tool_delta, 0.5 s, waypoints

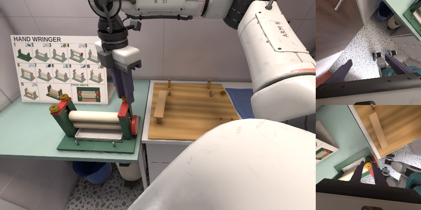R -105 292 364, 0 100 0, 76 0 -65, 34. L -388 158 -116, 0 100 0, 67 0 74, 128. Base. Head -48 42. Camera 1334, 0 67 74, 100 0 0

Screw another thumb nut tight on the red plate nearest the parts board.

R499499499500500365500 L500500500 B500500500
